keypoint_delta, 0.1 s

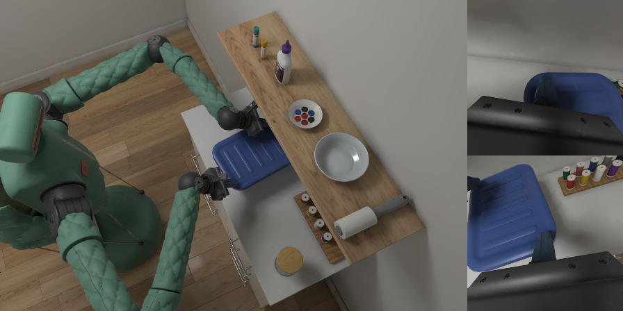R -24 1258 464, 68 68 27, 36 0 -93, 0. L 118 1258 719, 77 59 23, 28 0 -96, 0. Camera 1402, -2 91 42, 100 2 0

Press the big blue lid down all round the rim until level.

R506495500488504520505504477 L501494501504504476491505521
